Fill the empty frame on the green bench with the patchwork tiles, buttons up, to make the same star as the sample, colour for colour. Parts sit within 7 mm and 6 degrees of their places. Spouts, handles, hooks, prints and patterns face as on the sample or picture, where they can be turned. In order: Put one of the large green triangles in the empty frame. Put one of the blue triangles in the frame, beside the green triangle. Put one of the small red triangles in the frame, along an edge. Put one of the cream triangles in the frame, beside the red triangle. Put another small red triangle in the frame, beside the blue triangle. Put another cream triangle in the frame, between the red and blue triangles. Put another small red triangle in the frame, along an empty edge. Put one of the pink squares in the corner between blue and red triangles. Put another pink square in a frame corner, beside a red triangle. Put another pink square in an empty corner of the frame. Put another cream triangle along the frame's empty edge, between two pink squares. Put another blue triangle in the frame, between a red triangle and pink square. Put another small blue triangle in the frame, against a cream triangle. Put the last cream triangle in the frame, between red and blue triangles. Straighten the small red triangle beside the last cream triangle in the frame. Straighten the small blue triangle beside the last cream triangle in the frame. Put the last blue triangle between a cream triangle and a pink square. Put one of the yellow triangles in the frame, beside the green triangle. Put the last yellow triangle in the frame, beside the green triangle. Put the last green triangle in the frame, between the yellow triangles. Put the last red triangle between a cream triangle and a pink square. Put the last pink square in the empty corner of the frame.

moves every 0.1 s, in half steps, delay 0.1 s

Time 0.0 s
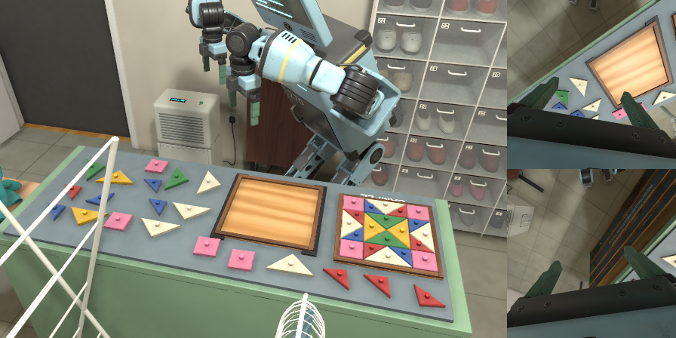C536 R467661602500600500551500414110e450623675 L493651520500600500552500415110e562619493

hold
B500499503
B502498511
B504496523
B505494535
B507492545
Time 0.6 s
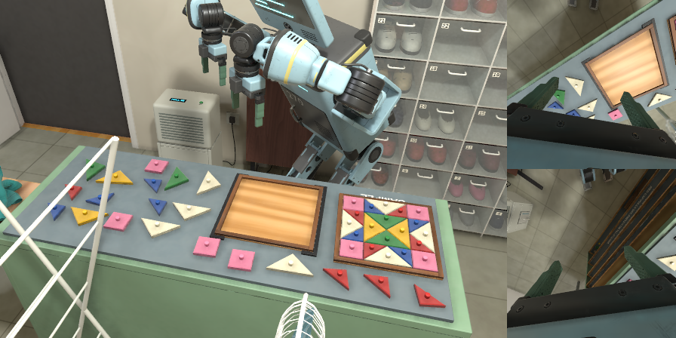C536 R467661597500600500556500417110e446623669 L497651516500600500557500418110e568619493

B509491555
B510490563
B511488569
B512487574
B512487577
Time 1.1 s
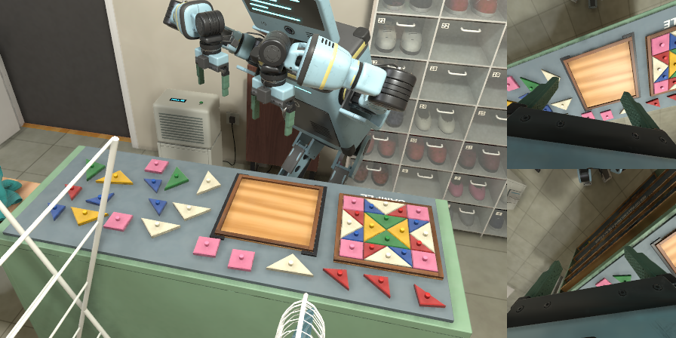C536 R469660574500600500574500433110e431623639 L517651503500600500575500434110e592619498

B512487579
B512487578
B512488576
B512488573
B511489568
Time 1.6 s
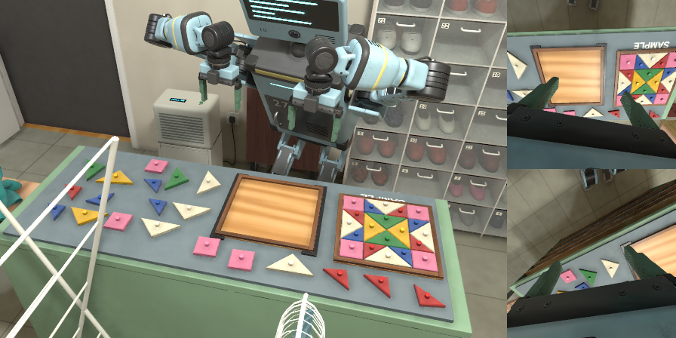C536 R478661548500600501590500457110e423623600 L545651494500600500591500458110e617619510

B510490561
B508491552
B506492543
B504494531
B503497520
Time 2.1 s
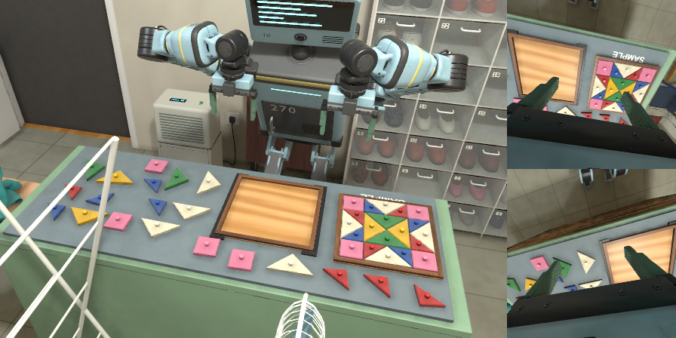C536 R487661534500600501597500474110e424623574 L563651493500600500597500475110e631619522

B502499509
hold
hold
hold
hold
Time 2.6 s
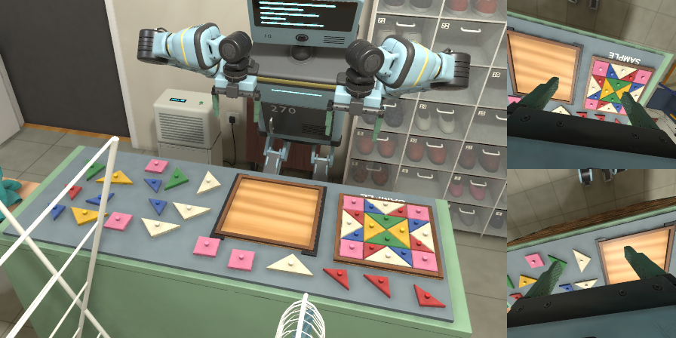C536 R488661533500600500597500476110e424623572 L564651493500600500597500476110e632619523

hold
R492506497503508500460 L500500500500500500460
R481514495506518499460 L500500500500500500460
R465528490511532496460 L500500500500500500460
R451540488513546493460
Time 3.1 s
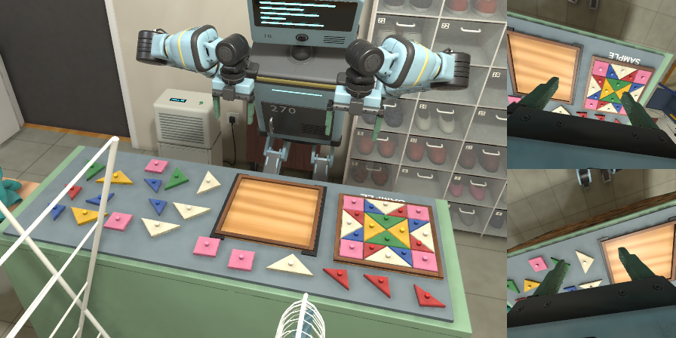C536 R484663531502600505593500464076e422625573 L564651493500600500597500477110e632619523

R439548484517558491460e464534523
R435552480517564488461e462536529 L500500500500500500460
R433554479517568485500e460542532 L500500500500500500460
R433556479515568484500e460546535 L500500500500500500460
R433556476512566481500e462546539 L500500500500500500463
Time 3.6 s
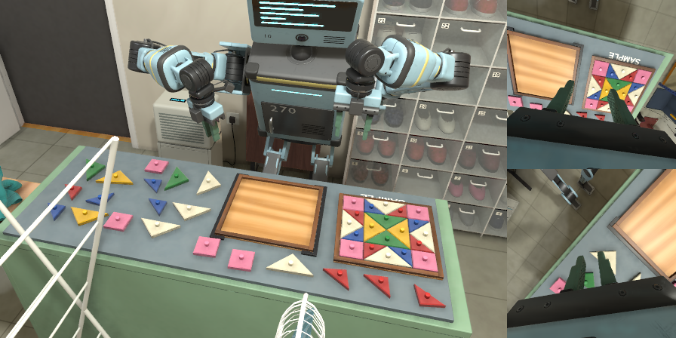C536 R467677526520597514557500418022e412636580 L564651493500600500597500477046e632619523

R433556476509566479500e464546543
R431554475506566479500e465542552
R431554475504566478500e468540554
R436548476502562481500
R442544480501554483500
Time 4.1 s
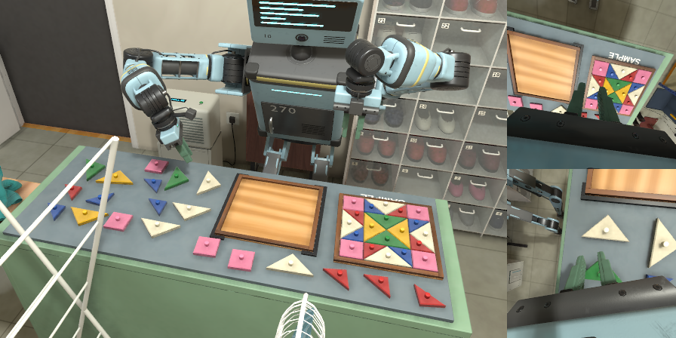C536 R449691519544590500499500400022e403647593 L564651493500600500597500477023e633619523

R458532485497538488500
R475520490498524493500
R489508494 L500500500
hold
R500500500500500500500
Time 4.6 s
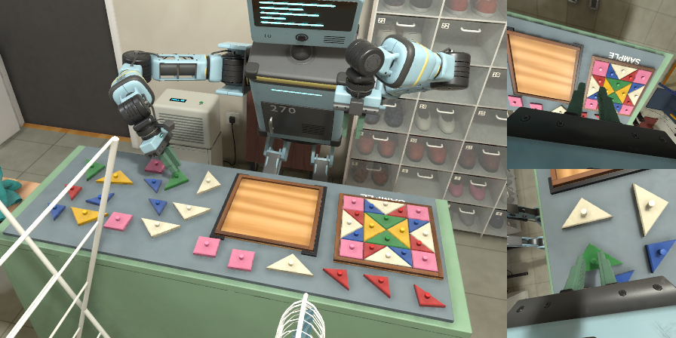C536 R443696517549587490479500402022e401651598 L564651493500600500597500477023e632619523

hold
R500502500
R503510500
R504520501
R504526501
R502524501
R500520500
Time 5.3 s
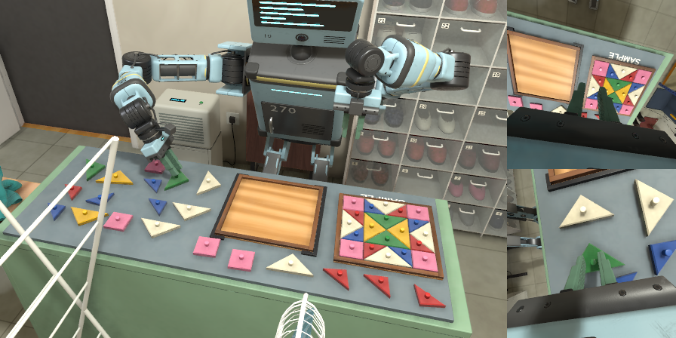C536 R444701517549587490479500402022e401653598 L564651493500600500597500477023e632619523

R500514500
hold
R500502500
hold
hold
R500500500500500500487
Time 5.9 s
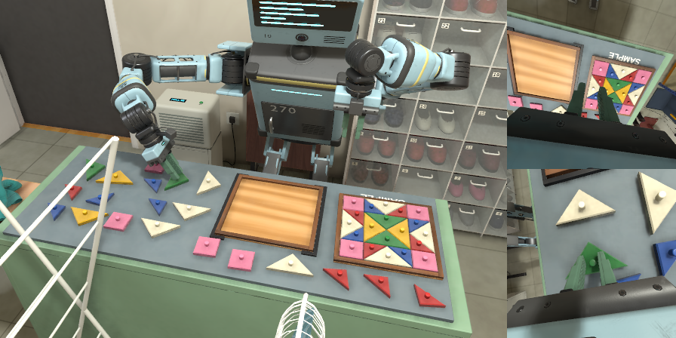C536 R444703517549587490479500402022e401653598 L564651493500600500597500477023e632619523

hold
hold
R500500500500500500497
hold
R500500500500500500497
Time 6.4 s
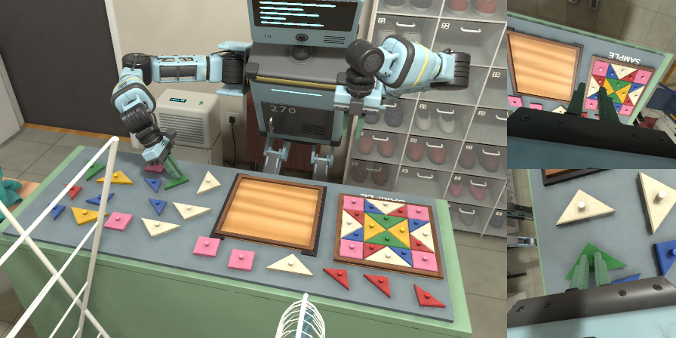C536 R444703517549587490479500402011e401653598 L564651493500600500597500477023e632619523

R500498500500500500497
R500496500500500500497
R500486500500500500497
R500472500500500500497
R505460496500502500497
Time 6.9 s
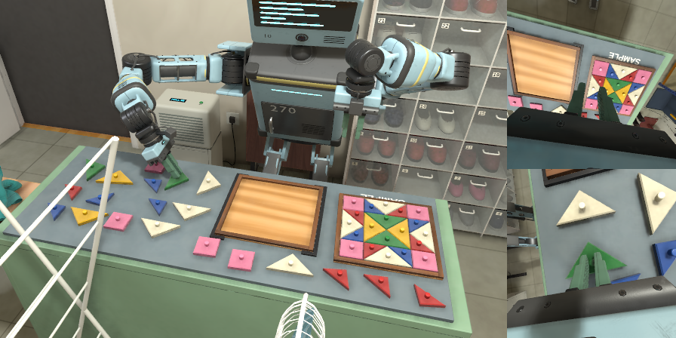C536 R444701517549587490479500402011e401652598 L564651493500600500597500477023e632619523

R514456495500508500497e503480500
R533460487501520498497e503480500
R558468477501536498497e505478494
R582478469500550500500e509476482
R592490465497556500500e514466475
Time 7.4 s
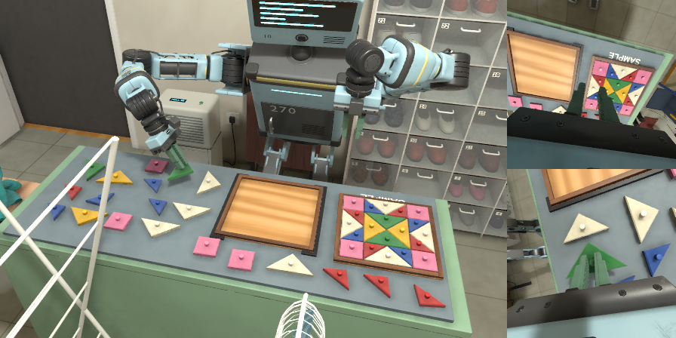C536 R453691514546587481460501408011e403647596 L564651493500600500597500477023e632619523

R596496463498560499500e521458463
R592498465500558497500
R588498467498556499500
R586500468498554499500
R587500469500556497500
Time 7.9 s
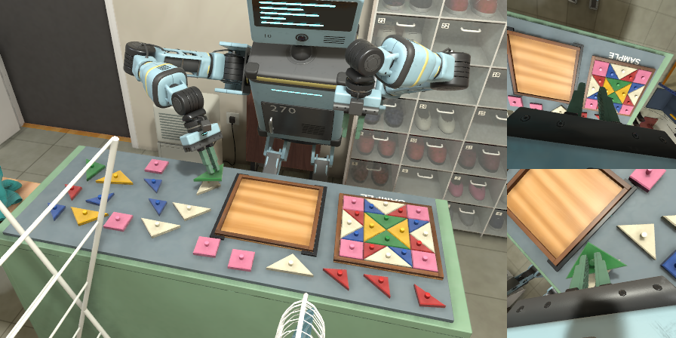C536 R477691504530587460420500440011e411635582 L564651493500600500597500477023e632619523

R586500470501556498497
R591504467500558500500e580490403
R598506464498564499500e596512392
R601512464500566497500e617502398
R597510466500564497500e632486414
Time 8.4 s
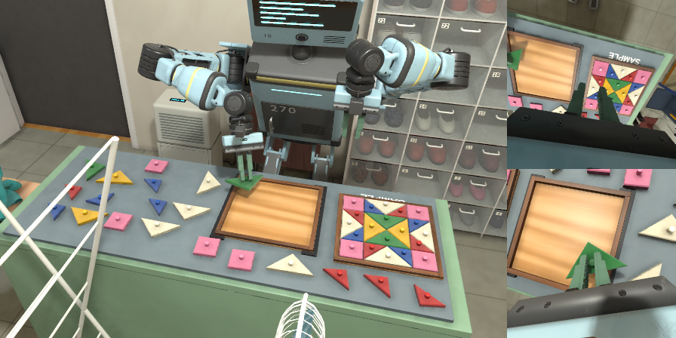C536 R502692495505587450400500491011e436631556 L564651493500600500597500477023e632619523

R581510474498552499500
R555508484500534500500
R527506491500518500500
R508502496498508499505
hold
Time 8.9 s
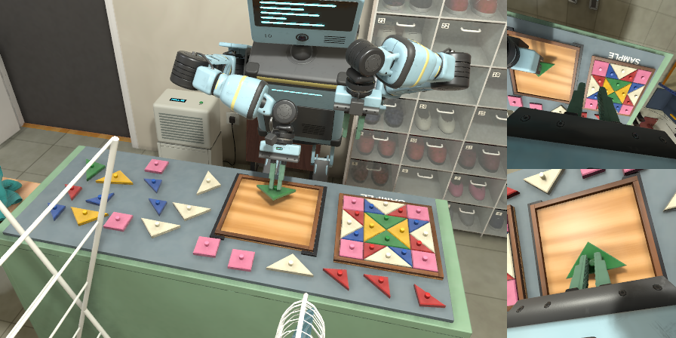C536 R517694490488587451403500525011e455630546 L564651493500600500597500477023e632619523

R500500500
hold
R500500500
hold
hold
R499514502504502501500
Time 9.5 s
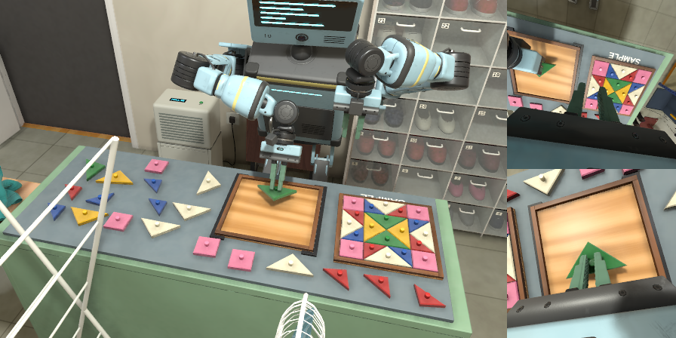C536 R517694490488586451403501525011e454630546 L564651493500600500597500477023e632619523

R498528503
R499534504504502501500
R500530503
R500524500
R500516500
